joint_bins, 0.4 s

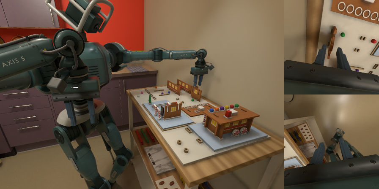R joints 102 77 -78 131 108 -106 -74, 310 -301 223, 0 0 -100, -76 -65 0, 40. L joints 86 55 -80 56 -96 95 -45, 542 493 127, 0 0 -100, -70 -71 -1, 28. Torso joints 425. Base. Camera 620 -542 446, -41 83 -38, 90 44 0

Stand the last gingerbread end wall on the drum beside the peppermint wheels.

128 128 128 128 128 128 128 93 120 128 116 128 134 110 128 66 128 128 128 128
